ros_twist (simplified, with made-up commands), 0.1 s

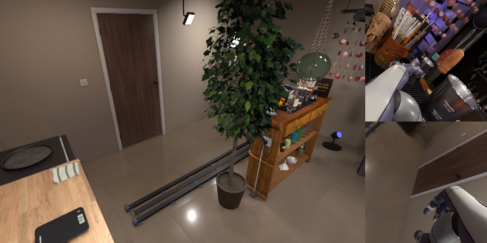R 547 -147 1254, 12 -27 -96, 92 40 0, 20, tips 15 22 124, 15 72 126, 6 43 74, -10 41 65, -21 39 59. L 22 676 1141, -50 84 -20, 86 51 -1, 96, tips 15 22 117, 21 -116 118, 4 -117 119, -12 -117 115, -29 -114 95. Base. Camera 1225 2795 1801, 2 -90 -44, -100 -2 -2

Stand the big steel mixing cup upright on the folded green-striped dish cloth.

right_twist: {linear: {x: 0.000, y: 0.000, z: 0.000}, angular: {x: 0.00, y: 0.00, z: 0.00}}
right_gripper: {position: 0.021}
right_thumb: {thumb_x: 0.000, thumb_y: 0.000, thumb_z: 0.000}
right_index: {index_x: 0.000, index_y: 0.000, index_z: 0.000}
right_middle: {middle_x: 0.000, middle_y: 0.000, middle_z: 0.000}
right_ring: {ring_x: 0.000, ring_y: 0.000, ring_z: 0.000}
right_little: {little_x: 0.000, little_y: 0.000, little_z: 0.000}
left_twist: {linear: {x: -0.070, y: 0.068, z: 0.007}, angular: {x: -0.01, y: 0.02, z: 0.09}}
left_gripper: {position: 0.096}
left_thumb: {thumb_x: 0.000, thumb_y: 0.000, thumb_z: 0.000}
left_index: {index_x: 0.000, index_y: 0.000, index_z: 0.000}
left_middle: {middle_x: 0.000, middle_y: 0.000, middle_z: 0.000}
left_ring: {ring_x: 0.000, ring_y: 0.000, ring_z: 0.000}
left_little: {little_x: 0.000, little_y: 0.000, little_z: 0.000}
cmd_vel: {linear: {x: 0.000, y: 0.000}, angular: {z: 0.00}}
